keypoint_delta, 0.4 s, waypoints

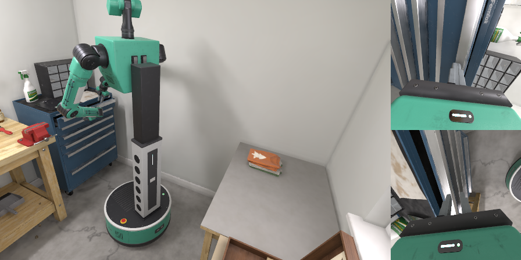R -793 731 1786, -35 92 16, 85 38 -37, 22. L -904 827 1647, -85 36 38, -33 -93 15, 0. Base. Camera 1740, 5 47 88, 99 -10 0

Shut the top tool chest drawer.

R500500500 L491501504501500500501500500 B500500500
